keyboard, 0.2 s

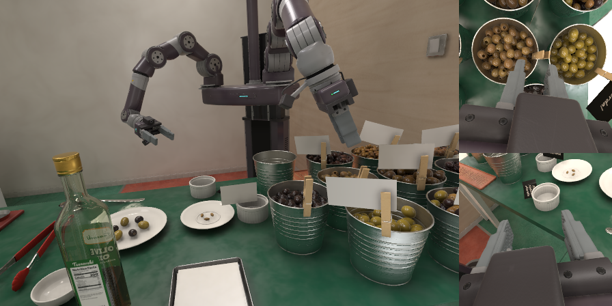R -272 208 945, 73 34 -59, -63 1 -78, 68. L 246 142 520, 41 91 -9, -12 -4 -99, 29. Camera 376, -2 29 96, 100 7 0

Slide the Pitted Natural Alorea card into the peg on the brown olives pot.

L> d15 f14 s13 q1 j1
